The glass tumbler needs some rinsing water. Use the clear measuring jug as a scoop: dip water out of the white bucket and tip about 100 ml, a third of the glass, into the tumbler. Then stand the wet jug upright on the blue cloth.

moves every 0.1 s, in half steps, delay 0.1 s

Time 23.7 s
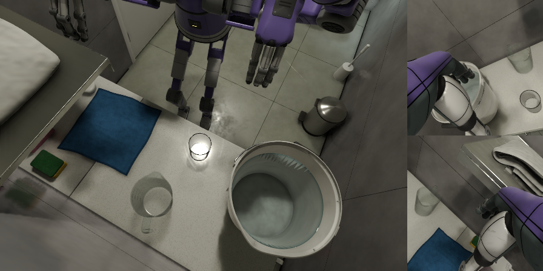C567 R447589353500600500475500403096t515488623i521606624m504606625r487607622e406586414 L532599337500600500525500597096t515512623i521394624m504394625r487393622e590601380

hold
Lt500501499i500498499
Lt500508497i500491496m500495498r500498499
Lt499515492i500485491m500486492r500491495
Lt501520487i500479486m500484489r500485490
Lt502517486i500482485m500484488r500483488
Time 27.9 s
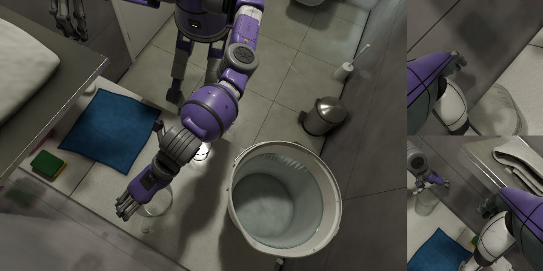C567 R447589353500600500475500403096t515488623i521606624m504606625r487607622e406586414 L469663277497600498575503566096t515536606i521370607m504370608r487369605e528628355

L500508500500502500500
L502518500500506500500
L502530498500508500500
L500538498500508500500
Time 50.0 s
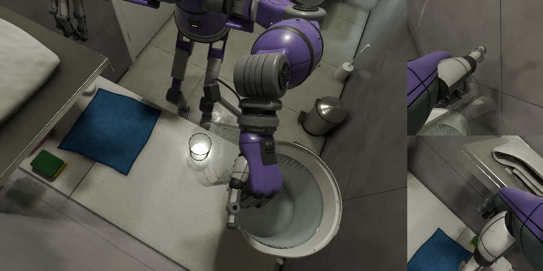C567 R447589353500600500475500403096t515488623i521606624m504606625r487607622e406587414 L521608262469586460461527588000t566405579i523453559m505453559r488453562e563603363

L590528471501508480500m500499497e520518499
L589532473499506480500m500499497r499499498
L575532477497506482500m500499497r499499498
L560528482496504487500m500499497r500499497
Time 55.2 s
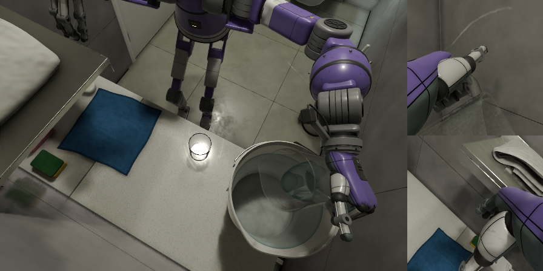C567 R447589353500600500475500403096t515488623i521606624m504606625r487607622e406587414 L556607253459561432453550573000t568406579i522455557m505456553r488456553e588616371

L500494500498498502500
hold
hold
hold
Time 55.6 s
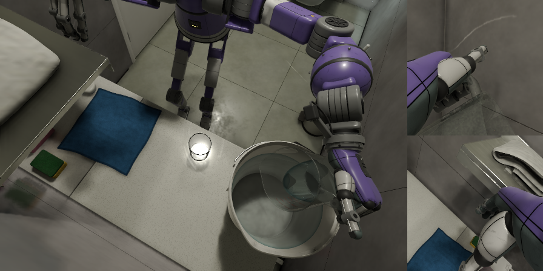C567 R447589353500600500475500403096t515488623i521606624m504606625r487607622e406587414 L556606253458559431452550572000t568406579i522455557m505456553r488456553e588616371

hold
L496498503500502500500
L490496504498504500500
L483494505494506499500
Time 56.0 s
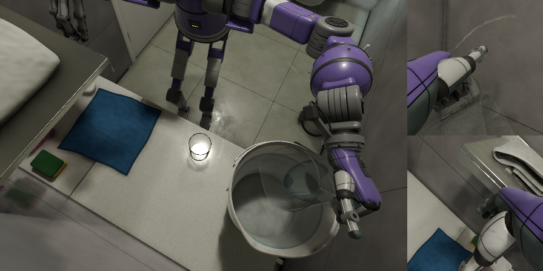C567 R447589353500600500475500403096t515488623i521606624m504606625r487607622e406587414 L556606253458558431452551572000t568406579i522455557m505456553r488456553e588616371

L475492506490508500500
L463488508486512500500
L451484512482514501500
L438478516478518502500
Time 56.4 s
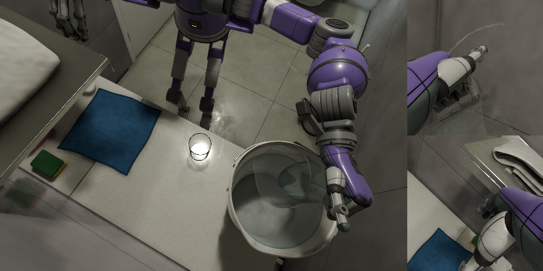C567 R447589353500600500475500403096t515488623i521606624m504606625r487607622e406587414 L549604255453552429458557570000t568406579i522455557m505456553r488456553e590619371

L430474520478520502500
L423472523476522502500
L417470526476522504500e490520487
L418472530479520506500e488520486
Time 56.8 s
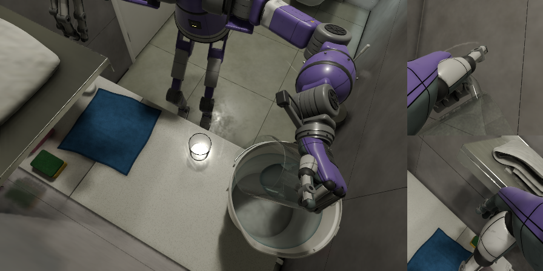C567 R447589353500600500475500403096t515488623i521606624m504606625r487607622e406587414 L533598259442539429466569565000t568406579i522455557m505456553r488456553e588623369

L416476534481518505500e485526484
L417486540483518507500e485534482
Re500502500 L420496544485516509500r500499497e485542484
L423506549487512510500e483550485
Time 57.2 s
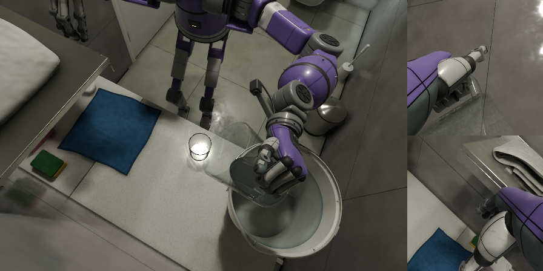C567 R447589353500600500475500403096t515488623i521606624m504606625r487607622e406587414 L515593267431526433471576559000t568406579i522455557m505456553r488456553e585630366

L432514554489508510500e486554488
L441530558491506510500e491558493
L451540561493504509500e496560501
L462548565494500511500e499564506
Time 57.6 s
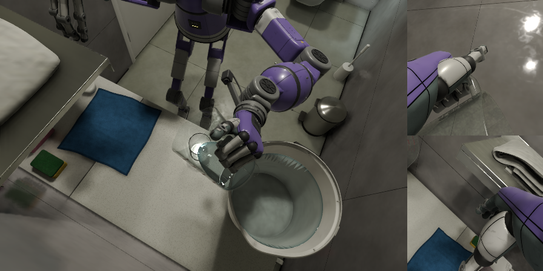C567 R447589353500600500475500403096t515488623i521606624m504606625r487607622e406587414 L501597279425515435469578554000t568406579i522455557m505456553r488457552e583643364

L474556565493494509500e502562510
L486564565495490509500e507562515
L498564561495484509500e507558519
L511568557493480507500e508556523
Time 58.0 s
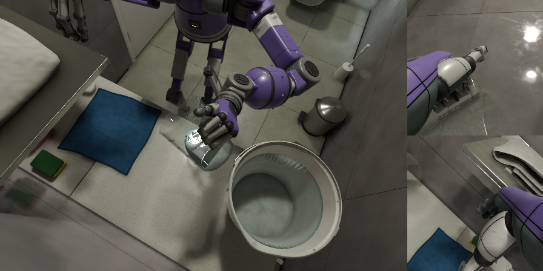C567 R447589353500600500475500403096t515488623i521606624m504606625r487607622e406587414 L497609293428506431460577549000t568406579i522455557m505456553r488457552e584656367

L521568551493476505500e508550523
L530570544494472503500e508546523
L537568540494468503500e506542523
L544566535496466501500e506538525
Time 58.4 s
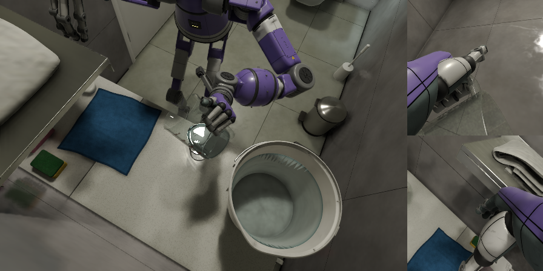C567 R447589353500600500475500403096t515488623i521606624m504606625r487607622e406587414 L502623303442499418448578536000t568406579i522455557m505456553r488457552e586666373

L550564530498464498500e506534525
L555560523501464496500e508526523
L558558521503464495500e512522522
L560552518505464493500e514514522
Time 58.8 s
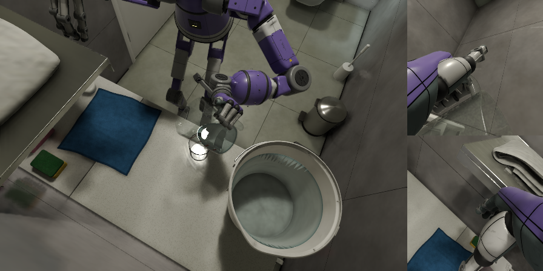C567 R447589353500600500475500403096t515488623i521606624m504606625r487607622e406587414 L516637310467498406441578519000t568406579i522455557m505456553r488457552e588673378

L561548516509464492500e516510522
L559540511511468492500e515504518
L558536507511472492500e517502517
L550528506511476494500e516498513
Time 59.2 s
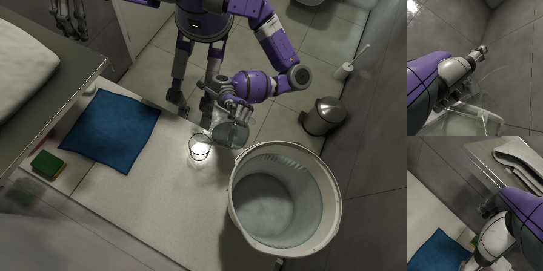C567 R447589353500600500475500403096t515488623i521606624m504606625r487607622e406587414 L528645313488504401441580511000t568406579i522455557m505456553r488457552e592674383

L541522505511482494500
L531516503509486494500
L525510502508490497500
L514506500504492499500
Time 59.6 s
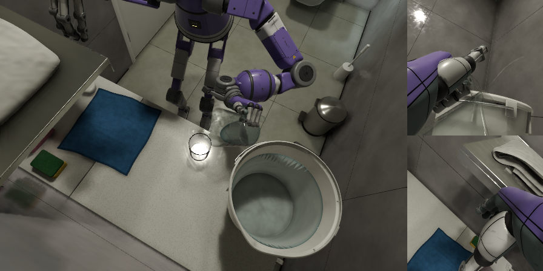C567 R447589353500600500475500403096t515488623i521606624m504606625r487607622e406586414 L537650314501511401443582509000t568406579i522455557m505456553r488457552e595673385

L508504501504494499500
hold
L502500500
L500500500500500500500
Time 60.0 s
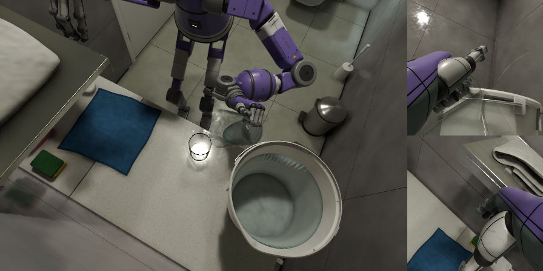C567 R447589353500600500475500403096t515488623i521606624m504606625r487607622e406586414 L539650314503512401443582508000t568406579i522455557m505456553r488457552e595673385

hold
hold
L498498498502500498500
L494498499501500496500
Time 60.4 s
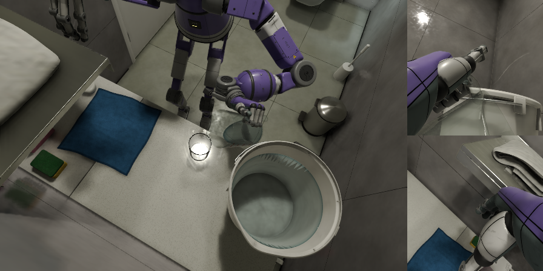C567 R447589353500600500475500403096t515488623i521606624m504606625r487607622e406586414 L539651314503512401444582508000t568406579i522455557m505456553r488457552e594673385

L489498498501500492500
L485498496500500488500
L481496495502502486500
L477494496503502483500
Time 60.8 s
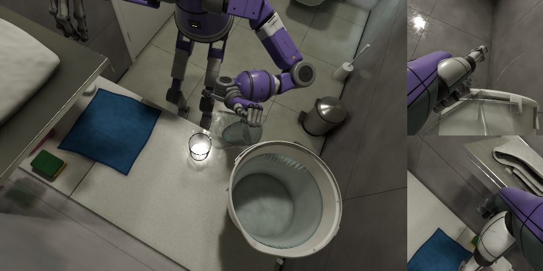C567 R447589353500600500475500403096t515488623i521606624m504606625r487607622e406586414 L536650313504512401450586508000t568406579i522455557m505456553r488457552e593673384

L477494496503500483500
L479494497503500483500
L483492497504500485500
L485492496504500487500
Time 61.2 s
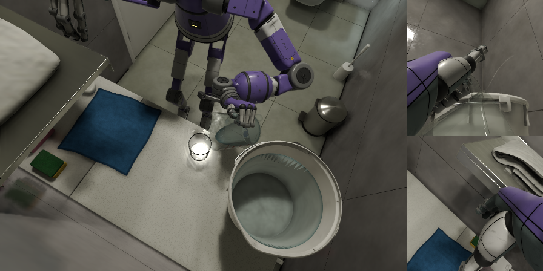C567 R447589353500600500475500403096t515488623i521606624m504606625r487607622e406586414 L532649312506513401461591510000t568406579i522455557m505456553r488457552e591673382

L485494496504502489500
L486494498502502489500e498490490
L488494498502500489500
L489494498502500489500
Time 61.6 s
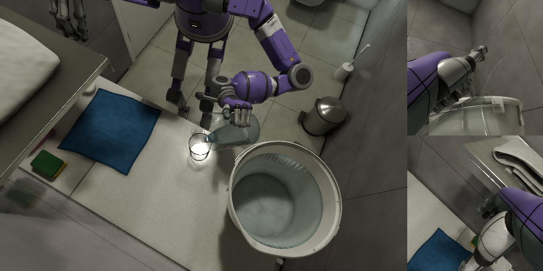C567 R447589353500600500475500403096t515488623i521606624m504606625r487607622e406587414 L528648312506514401469594512000t568406579i522455557m505456553r488457552e591672380

L488494498504500489500
L488494498504500489500
L486494498502500489500
L485494496502500489500
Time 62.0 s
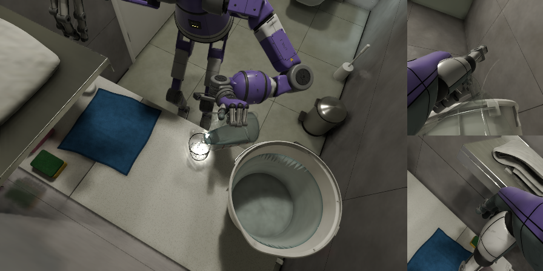C567 R447589353500600500475500403096t515488623i521606624m504606625r487607622e406587414 L526647311508516402476596514000t568406579i522455557m505456553r488457552e589672379

L485494496504500487500
L481494497504500485500
L479494497503502483500
L477494496503502483500
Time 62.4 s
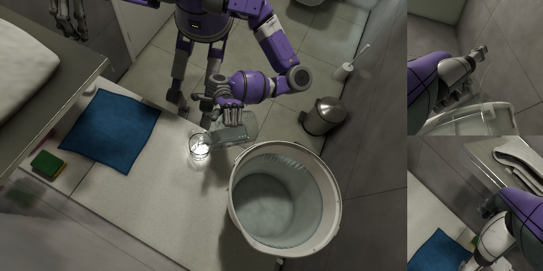C567 R447589353500600500475500403096t515488623i521606624m504606625r487607622e406587414 L522646310509517402486598515000t568406579i522455557m505456553r488457552e588671377

L477494496505500483500
L477496496505500483500
L483496497504500487500
L487496496502500489500
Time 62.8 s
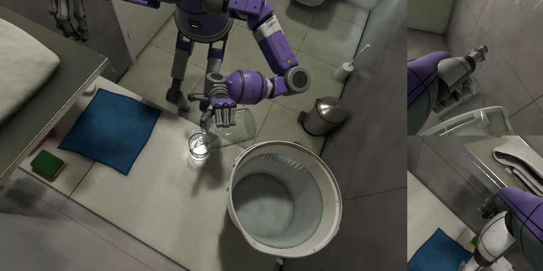C567 R447589353500600500475500403096t515488623i521606624m504606625r487607622e406587414 L517645309512518402498598518000t568406579i522455557m505456553r488457552e585671375

L491498497
hold
L498500500502500498500
hold
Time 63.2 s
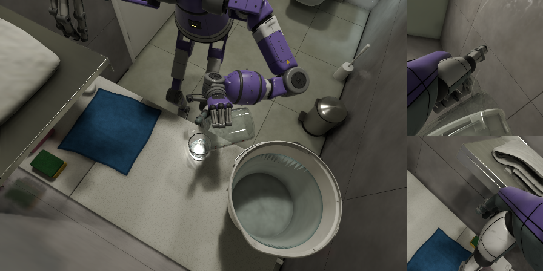C567 R447589353500600500475500403096t515488623i521606624m504606625r487607622e406587414 L516644309512518402502598519000t568406579i522455557m505456553r488457552e585670374

hold
hold
hold
hold
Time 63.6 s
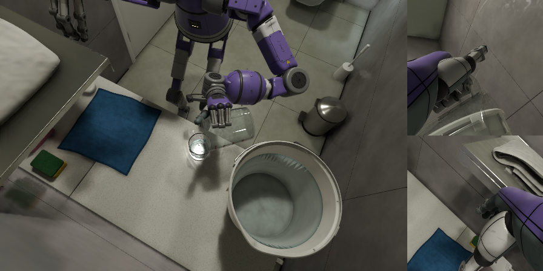C567 R447589353500600500475500403096t515488623i521606624m504606625r487607622e406587414 L516644309512519403502598519000t568406579i522455557m505456553r488457552e585670374

L506500501499500504500
L511500502497500509500e507496503
L519500505496500515500
L527500506495500521500
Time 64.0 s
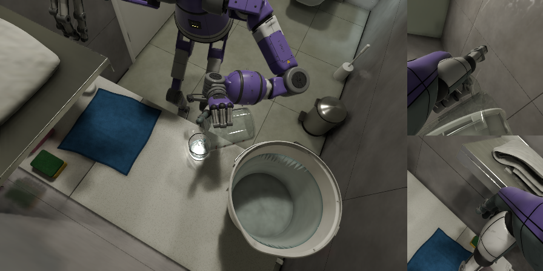C567 R447589353500600500475500403096t515488623i521606624m504606625r487607622e406587414 L518644309511518402496598517000t568406579i522455557m505456553r488457552e586670375

L536500508494500527500
L542500509493500534500
L540500508494500536500
L529496505496500535500
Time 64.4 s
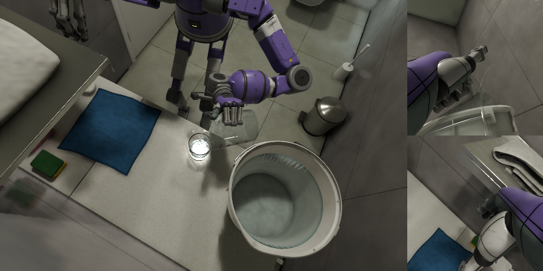C567 R447589353500600500475500403096t515488623i521606624m504606625r487607622e406587414 L525644311507516401476596513000t568406579i522455557m505456553r488457552e589672379

L508488499499502533500e487504492
L483482493503504530500
L453476487508508525500
L433472487514512522500
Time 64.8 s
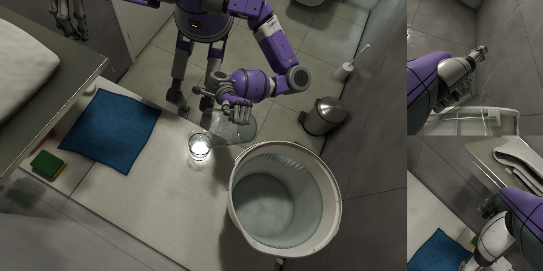C567 R447589353500600500475500403096t515488623i521606624m504606625r487607622e406587414 L523641310500518402453587516000t568406579i522455557m505456553r488457552e583674375

L423474488517516519500e428504459
L421478491517520519500r500499497e431498463
L424484496517522519500e439500472
L427492500520524521500e444504479
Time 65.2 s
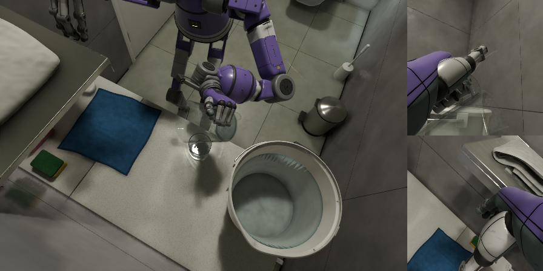C567 R447589353500600500475500403096t515488623i521606624m504606625r487607622e406587414 L508637308485528405445577531000t568406579i522455557m505456553r488457551e568675367

L431498501518526521500e453506487
L434506503515526520500e460508492
L436510503513526520500e467512497
L438516502513524520500e470514501
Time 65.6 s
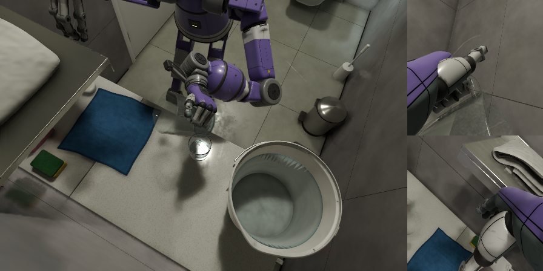C567 R447589353500600500475500403096t515488623i521606624m504606625r487607622e406587414 L492637309464535414442564551000t568406579i522455557m505456553r488457551e559676365

L438522504512524522500e470518505
L438524504512524522500e473522509
L438528502512522522500e473524511
L438532504510522525500e476524512
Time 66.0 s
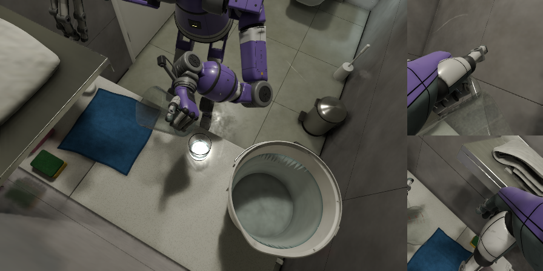C567 R447589353500600500475500403096t515488623i521606624m504606625r487607622e406586414 L477642310443535425443549566000t568406579i522455557m505456553r488457551e552681367

L436536505511522527500e476528516
L436538505511520527500e473528519
L430540508509520527500e471530521
L429542510509522529500e469530523
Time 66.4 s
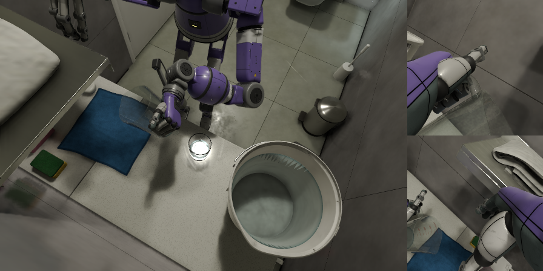C567 R447589353500600500475500403096t515488623i521606624m504606625r487607622e406587414 L463650311427527438446532578000t568406579i522455557m505456553r488457551e546687371

L427542510509520529500e466530526
L423544511509518529500e460528527
L417546516509518529500
L416548518509518529500
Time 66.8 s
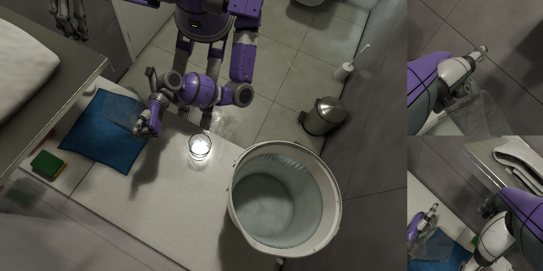C567 R447589353500600500475500403096t515488623i521606624m504606625r487607622e406587414 L446659314414513451453516587000t568406579i522455557m505456553r488457551e537693377

L418550520509516529500e447526537
L426548518511512527500e449520537
L440548516510508521500e455518536
L456550513507506515500e467516532
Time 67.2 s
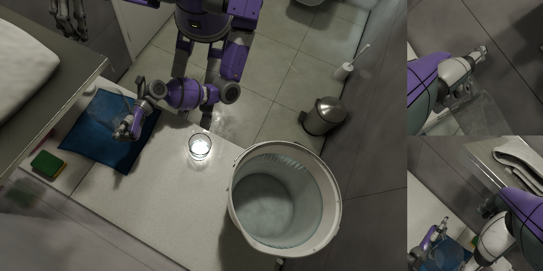C567 R447589353500600500475500403096t515488623i521606624m504606625r487607622e406586414 L428668318408498461461501592000t568406579i522455557m505456553r488457551e526698385

L475546508e482514525
L488538504503502504500e491510518
L496530501e498506512
L498520500e499504508
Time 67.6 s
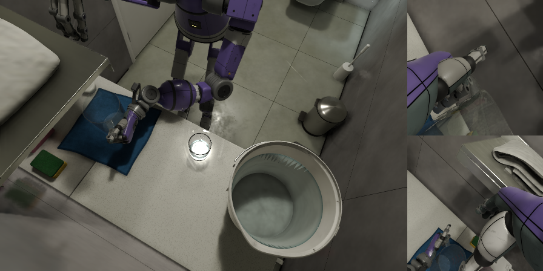C567 R447589353500600500475500403096t515488623i521606624m504606625r487607622e406586414 L423678320408493463463497593000t568406579i522455557m505456553r488457551e524700389

L500512500e501502504
L500508500e500502502
hold
hold
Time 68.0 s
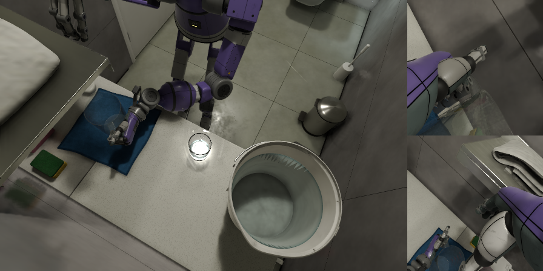C567 R447589353500600500475500403096t515488623i521606624m504606625r487607622e406587414 L423680320407493463463497593000t568406579i522455557m505456553r488457551e523701390

hold
L502500502500502500500i500499501m500500501r500500502
L507502503500506498500i500498520m500500523r500501522
L512504508499512496500i500480542m500483548r500484546
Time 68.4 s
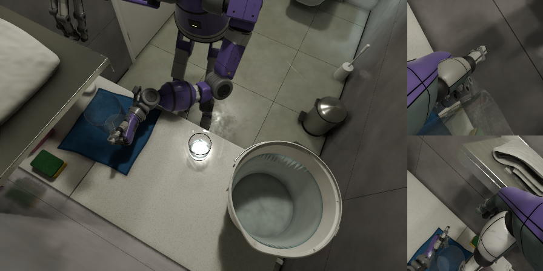C567 R447589353500600500475500403096t515488623i521606624m504606625r487607622e406587414 L424680320407493464464497593000t568406579i522456558m505456553r488457552e525701390

L514504510499516494500i501465544m500463553r499468549
L518506509499518494500i501465529
L526506508499518496500i501479509m500472514
L534502507500514498500i500492502m500488503r499489503e558492480
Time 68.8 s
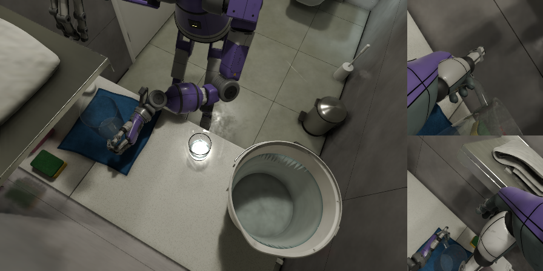C567 R447589353500600500475500403096t515488623i521606624m504606625r487607622e406587414 L427681323403497475475498597000t565404580i523424604m505424609r487430604e535701386

L541498503500508498500i500498500
L549494502e549504502
L553484501e546506509
L551464504e548494494
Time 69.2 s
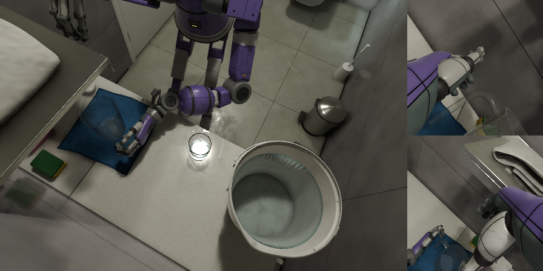C567 R447589353500600500475500403096t515488623i521606624m504606625r487607622e406587413 L436681324402498480480499598000t564404580i523420605m505416611r487422606e545700385

L547444504e547478478
L539426504e539466465
L531412503e530458459
L525414502e522458460
